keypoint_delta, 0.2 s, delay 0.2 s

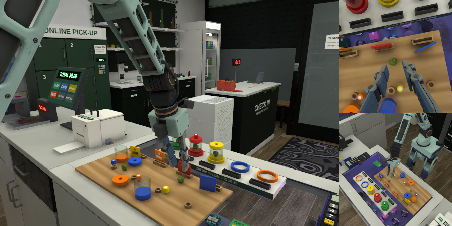R 25 327 655, 18 95 24, 80 -1 -60, 33. Base. Camera 420, 0 25 97, 100 1 0

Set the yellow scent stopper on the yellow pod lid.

R461520460498502498498502498
